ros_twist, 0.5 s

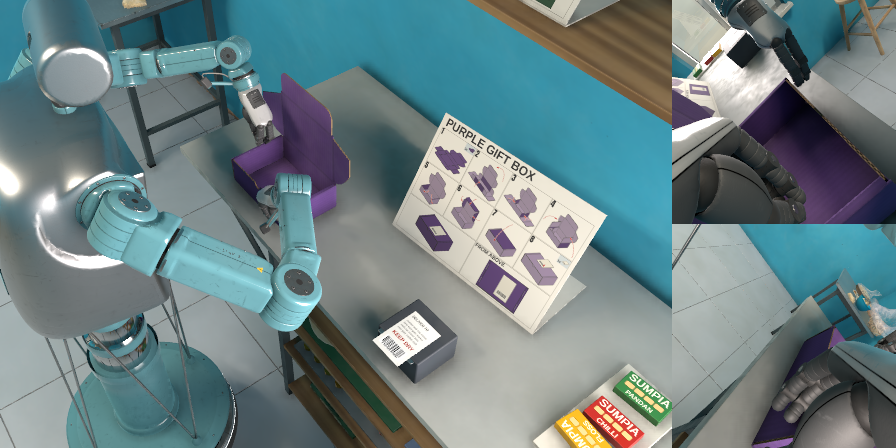R 416 -80 864, 17 0 -99, -9 100 -1, 36, tips 15 21 125, 21 72 125, 4 72 126. L 491 145 914, 3 9 -100, -10 99 9, 0, tips 15 -41 124, 22 -51 125, 4 -49 125. Base. Camera -55 -1107 2091, 35 57 -74, 85 -53 -1

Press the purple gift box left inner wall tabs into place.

right_twist: {linear: {x: 0.000, y: 0.000, z: 0.000}, angular: {x: 0.00, y: 0.00, z: 0.00}}
right_gripper: {position: 0.036}
right_thumb: {thumb_x: 0.000, thumb_y: 0.000, thumb_z: 0.000}
right_index: {index_x: 0.000, index_y: 0.000, index_z: 0.000}
right_middle: {middle_x: 0.000, middle_y: 0.000, middle_z: 0.000}
left_twist: {linear: {x: -0.003, y: 0.022, z: -0.026}, angular: {x: 0.01, y: 0.00, z: -0.02}}
left_gripper: {position: 0.000}
left_thumb: {thumb_x: 0.000, thumb_y: 0.000, thumb_z: 0.000}
left_index: {index_x: 0.000, index_y: 0.000, index_z: 0.000}
left_middle: {middle_x: 0.000, middle_y: 0.000, middle_z: 0.000}
cmd_vel: {linear: {x: 0.000, y: 0.000}, angular: {z: 0.000}}
